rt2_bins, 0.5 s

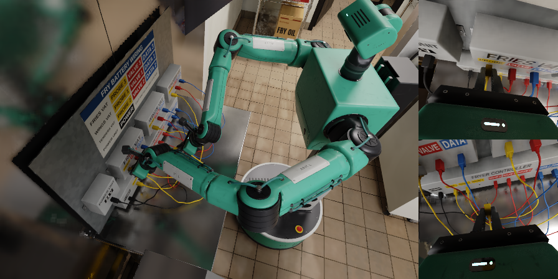R 654 97 186, 59 -15 -79, -26 -97 -1, 14. L 819 219 206, 59 -16 -79, -26 -96 0, 14. Base. Camera 557 694 1043, -3 -61 -79, -100 -2 5

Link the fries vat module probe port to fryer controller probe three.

0 128 128 128 128 128 128 255 128 128 128 128 128 128 198 128 128 128
